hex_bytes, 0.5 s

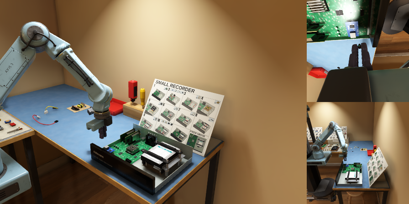R -213 542 969, 1 100 0, -52 1 -85, 8. Base. Camera 656, 1 37 93, 100 -2 0

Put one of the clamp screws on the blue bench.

3CC9209D4800800800FFF800800800
